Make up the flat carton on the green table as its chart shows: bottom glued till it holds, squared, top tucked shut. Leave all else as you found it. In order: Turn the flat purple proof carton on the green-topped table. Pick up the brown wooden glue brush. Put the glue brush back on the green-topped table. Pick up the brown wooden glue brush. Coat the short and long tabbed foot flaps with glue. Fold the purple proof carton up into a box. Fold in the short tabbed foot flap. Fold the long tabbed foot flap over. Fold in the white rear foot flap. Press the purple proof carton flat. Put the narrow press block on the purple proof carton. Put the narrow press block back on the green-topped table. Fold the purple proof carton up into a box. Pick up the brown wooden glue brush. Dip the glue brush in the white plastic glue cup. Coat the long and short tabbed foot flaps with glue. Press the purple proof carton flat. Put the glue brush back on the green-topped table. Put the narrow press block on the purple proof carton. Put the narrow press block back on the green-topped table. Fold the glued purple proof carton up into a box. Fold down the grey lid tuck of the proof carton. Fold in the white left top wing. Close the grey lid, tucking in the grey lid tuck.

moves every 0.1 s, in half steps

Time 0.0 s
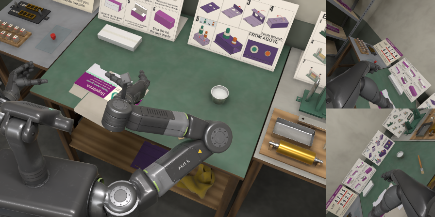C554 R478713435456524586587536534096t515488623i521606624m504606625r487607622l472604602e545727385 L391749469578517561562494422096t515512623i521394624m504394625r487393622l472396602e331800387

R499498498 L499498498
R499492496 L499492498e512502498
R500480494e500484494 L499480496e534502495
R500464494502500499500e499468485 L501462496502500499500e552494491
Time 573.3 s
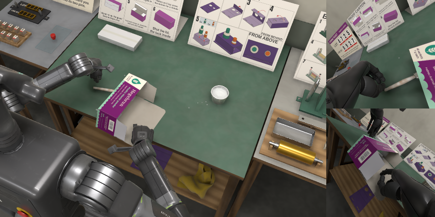C554 R485797422493598521501479598000t532578595i529610621m505540564r490538559l478537554e524758318 L441778488500600501491501400008t515464624i522442626m504441625r487441622l472440610e368755438

L496496502499500498500i499488500m500489501
Lm500494500l500492500
L500498500t500502500
hold
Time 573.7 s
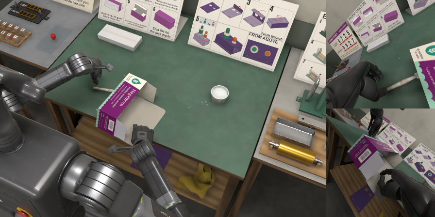C554 R485797422493598521501479598000t532578595i529611621m505540564r490538559l478537554e524758318 L441778488500600501491501400026t515473624i521433626m504433625r487432622l472431609e368755438

Ri499499500 L498498501
hold
hold
Ri499498501
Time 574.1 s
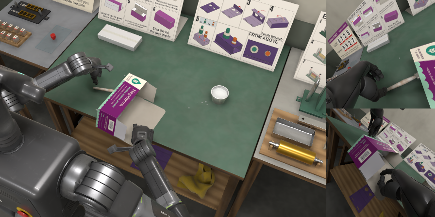C554 R485797422493598521501480598000t532578595i529611621m505540564r490538559l478537554e524758318 L441778488500600501491501400026t515474624i521433626m504433625r487432622l472430609e368755438

hold
hold
hold
hold
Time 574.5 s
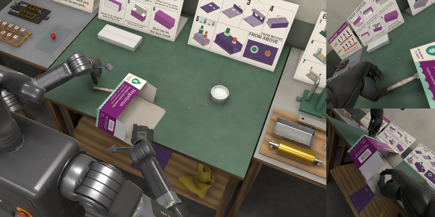C554 R485797422493598521501479598000t532578595i529610621m505540564r490538559l478537554e524758318 L441778488500600501491501400026t515474624i521433626m504433625r487432622l472430609e368755439

hold
hold
hold
hold
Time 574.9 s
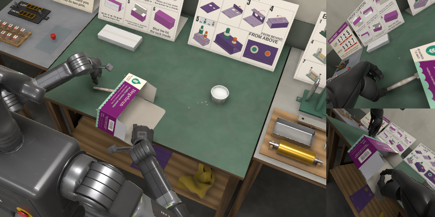C554 R485797422493598521501479598000t532578595i529610621m505540564r490538559l478537554e524758318 L441778488500600501491501400026t515474624i521433626m504433625r487432622l472430609e368755439

hold
hold
hold
Ri499498501
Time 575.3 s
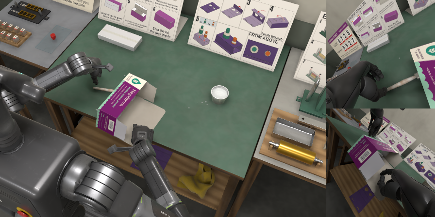C554 R485797422493598521501479598000t532578595i529610621m505540564r490538559l478537554e524758318 L441778488500600501491501400026t515474624i521433626m504433625r487432622l472430609e368755439

hold
hold
hold
hold
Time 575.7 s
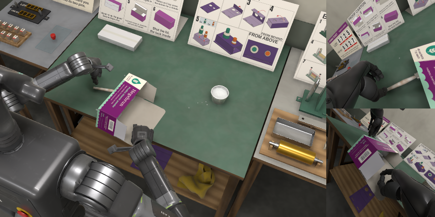C554 R485797422493598521501479598000t532578595i529610621m505540564r490538559l478537554e524758318 L441778488500600501491501400026t515474624i521433626m504433625r487432622l472430609e368755439

hold
hold
Ri500497500
hold
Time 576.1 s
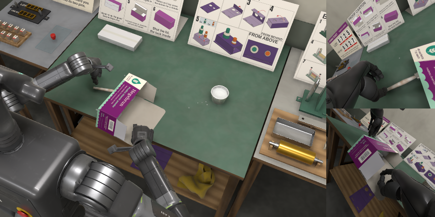C554 R485797422493598521501479598000t532578595i529610621m505540564r490538559l478537554e524758318 L441778488500600501491501400026t515474624i521433626m504433625r487432622l472430609e368755439

hold
Ri499497501
Ri499496501
Ri499496502
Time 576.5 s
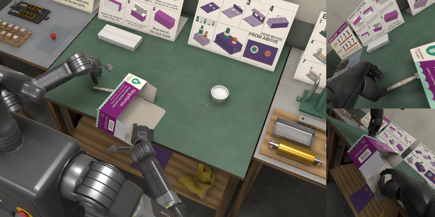C554 R485797422493598521501480598000t532578595i529609621m505540564r490538559l478537554e524758318 L441778488500600501491501400026t515474624i521433626m504433625r487432622l472430609e368755439

hold
Ri499496502
Ri499498501
hold
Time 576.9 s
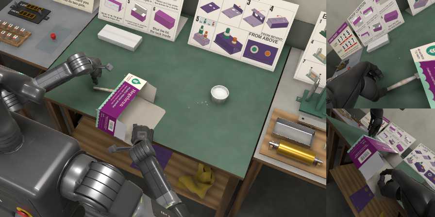C554 R485797422493598521501479598000t532578595i529609622m505540564r490538559l478537554e524758318 L441778488500600501491501400026t515474624i521433626m504433625r487432622l472430609e368755439

hold
hold
Ri499499501
hold
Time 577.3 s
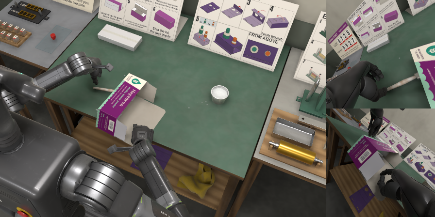C554 R485797422493598521501479598000t532578595i528610622m505540564r490538559l478537554e524758318 L441778488500600501491501400026t515474624i521433626m504433625r487432622l472430609e368755439

hold
Ri500499500
hold
hold
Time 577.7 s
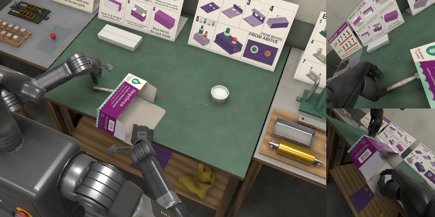C554 R485797422493598521501479598000t532578595i529610621m505540564r490538559l478537554e524758318 L441778488500600501491501400026t515474624i521433626m504433625r487432622l472430609e368755438

hold
hold
hold
hold
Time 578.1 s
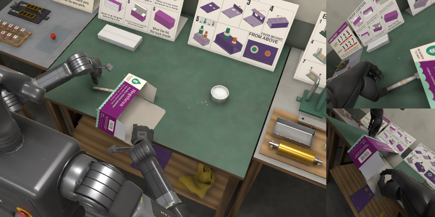C554 R485797422493598521501479598000t532578595i529610621m505540564r490538559l478537554e524758318 L441778488500600501491501400026t515474624i521433626m504433625r487432622l472430609e368755439

hold
hold
hold
hold
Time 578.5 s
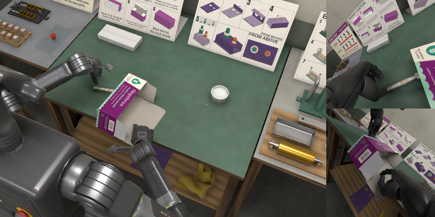C554 R485797422493598521501479598000t532578595i529610621m505540564r490538559l478537554e524758318 L441778488500600501491501400026t515474624i521433626m504433625r487432622l472430609e368755439

hold
hold
hold
hold
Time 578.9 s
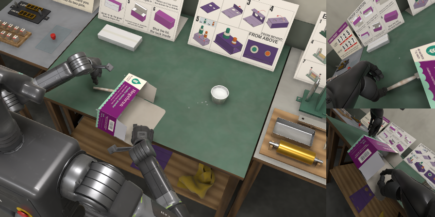C554 R485797422493598521501479598000t532578595i529610621m505540564r490538559l478537554e524758318 L441778488500600501491501400026t515474624i521433626m504433625r487432622l472430609e368755439

hold
hold
hold
hold
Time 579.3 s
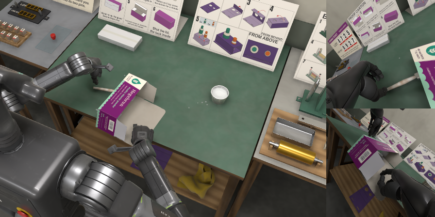C554 R485797422493598521501479598000t532578595i529610621m505540564r490538559l478537554e524758318 L441778488500600501491501400026t515474624i521433626m504433625r487432622l472430609e368755439

hold
hold
hold
hold
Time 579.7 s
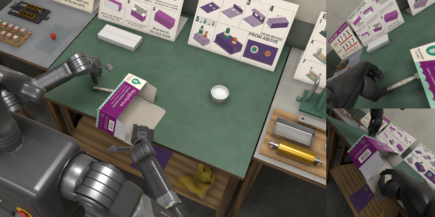C554 R485797422493598521501479598000t532578595i529610621m505540564r490538559l478537554e524758318 L441778488500600501491501400026t515474624i521433626m504433625r487432622l472430609e368755439

hold
hold
hold
hold
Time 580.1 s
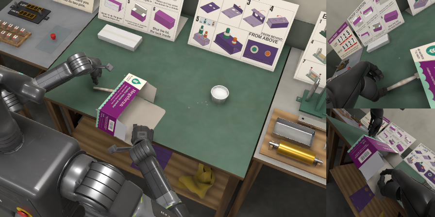C554 R485797422493598521501479598000t532578595i529610621m505540564r490538559l478537554e524758318 L441778488500600501491501400026t515474624i521433626m504433625r487432622l472430609e368755439

hold
hold
hold
hold
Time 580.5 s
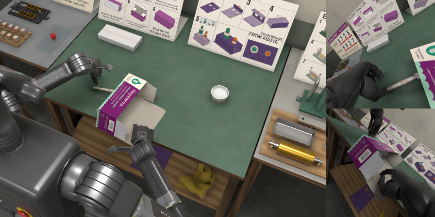C554 R485797422493598521501479598000t532578595i529610621m505540564r490538559l478537554e524758318 L441778488500600501491501400026t515474624i521433626m504433625r487432622l472430609e368755439

hold
hold
hold
hold
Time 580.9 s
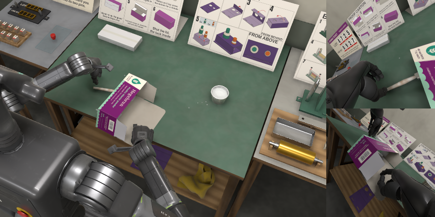C554 R485797422493598521501479598000t532578595i529610621m505540564r490538559l478537554e524758318 L441778488500600501491501400026t515474624i521433626m504433625r487432622l472430609e368755439

hold
Ri500498501
hold
hold
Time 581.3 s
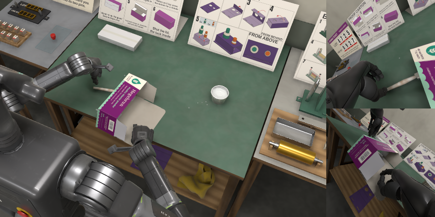C554 R485797422493598521501479598000t532578595i529610622m505540564r490538559l478537554e524758318 L441778488500600501491501400026t515474624i521433626m504433625r487432622l472430609e368755439

hold
hold
hold
hold
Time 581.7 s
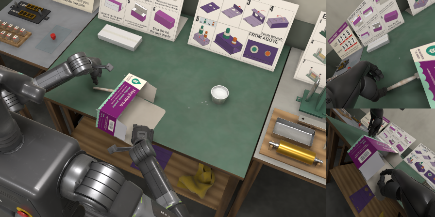C554 R485797422493598521501479598000t532578595i529610622m505540564r490538559l478537554e524758318 L441778488500600501491501400026t515474624i521433626m504433625r487432622l472430609e368755439

hold
hold
Ri499499500
Lt500505501i501493501m500497501r500501499
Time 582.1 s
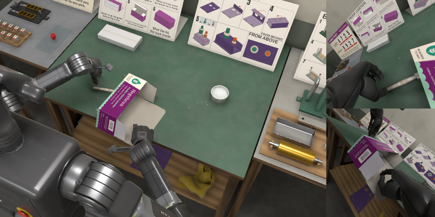C554 R485797422493598521501479598000t532578595i529610621m505540564r490538559l478537554e524758318 L441778488500600501491501400026t515474624i521432626m504433625r487432622l472430609e368755439

Lt499517502i501481502m500487502r501514491l501505499
Lt500530501i502469500m501473502r502526474l505522487
Lt500531498i502470497m502468499r503525455l507530469
Lt501522496m502475498r502513459l505522460
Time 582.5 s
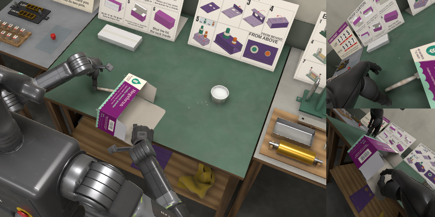C554 R485797422493598521501479598000t532578595i529610621m505540564r490538559l478537554e524758318 L441778488500600501491501400090t515505625i523399625m505402627r490461583l478458587e368755439

Lr501502477l501508466
Lr500498490
Lr500499496l500500493
L504502498500502500500t500492502i500507502m500502500r500499497l500500497
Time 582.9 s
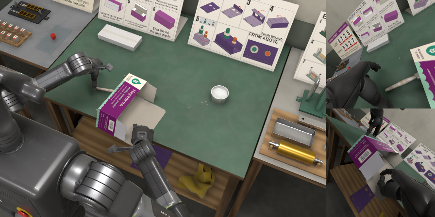C554 R485797422493598521501479598000t532578595i529610621m505540564r490538559l478537554e524758318 L441778488500600501491501400096t515512623i523395624m506394625r490460567l479461561e368755439

L531514490498510501500t500486502i500513502m500508500
L559526481498518501500t500484501i500515501m500512500
L565536478498518501500t500488500i500510500m500512500
L550538483500514500500t499490500i500509500m500512500
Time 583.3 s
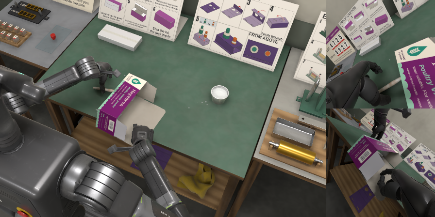C554 R485797422493598521501479598000t532578595i529610621m505540564r490538559l478537554e524758318 L451783485499600499481499402070t516494625i523411626m506407625r490460566l478461559e373756438

Ri500498501 L525540492t499488500i500510500m500512500
L508538498t500487500i500510500m500512500
L500530500t500490500i500510500m500512500
L497520499t500491500i500512500m500512500
